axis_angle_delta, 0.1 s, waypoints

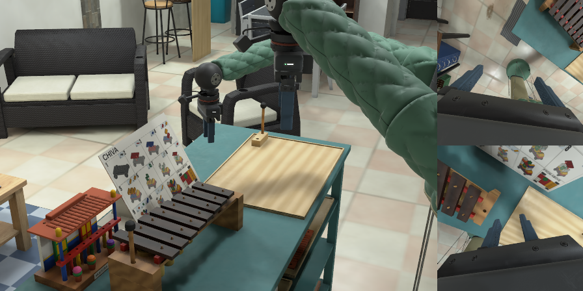R 797 -395 276, 0 0 -100, 37 -93 0, 40. L 589 317 636, 0 0 -100, 0 -100 0, 110. Base. Camera 644 1303 1003, 6 -91 -41, -100 -7 0

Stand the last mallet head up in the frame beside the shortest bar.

right position: -3.1 -10.1 -0.7; rotation: -0.04 0.01 -1.00 7.6
left position: 0.0 0.0 0.0
base: 0.0 0.1 0.0
